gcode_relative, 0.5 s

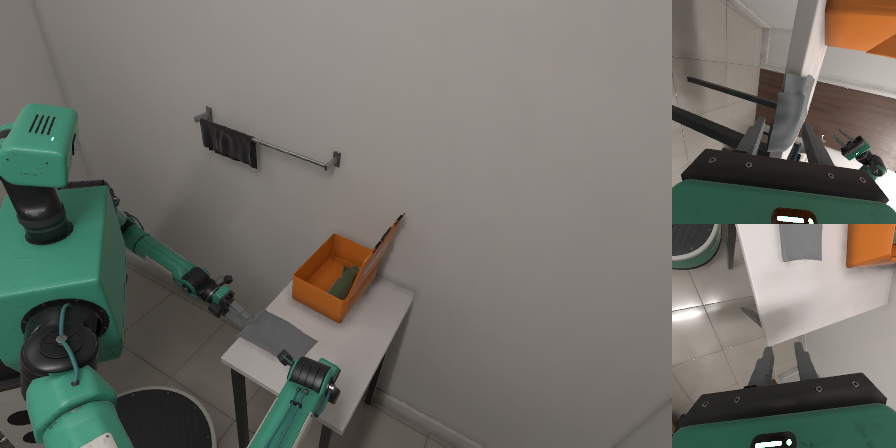R 556 -313 161, 33 27 -90, 69 59 43, 31. L 431 82 0, 60 -72 -34, 23 -25 94, 55. Base. Camera 312 -755 1063, 35 71 -61, 93 -36 10

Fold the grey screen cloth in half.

T2 G91 G1 X11.8 Y-13.5 Z-5.0
